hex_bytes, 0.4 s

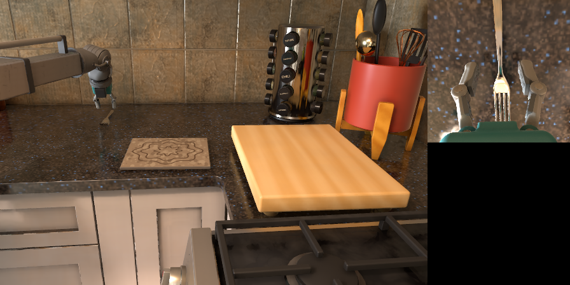R -365 341 1144, -6 89 44, 99 1 11, 41. Camera 1309, 1 38 92, 100 -2 0

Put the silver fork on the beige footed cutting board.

9547F88A2800800800686
